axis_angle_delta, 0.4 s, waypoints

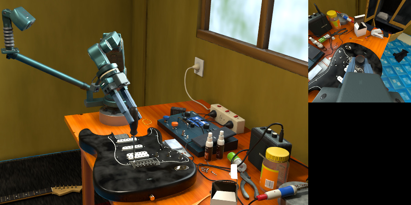R 458 -98 918, 60 31 -74, 45 -89 -1, 23. Camera 1474 -485 1359, -86 38 -34, 40 92 3

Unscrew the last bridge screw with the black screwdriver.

position: 0.3 0.1 0.5; rotation: -0.03 0.05 -1.00 23.0; gripper: 0.0
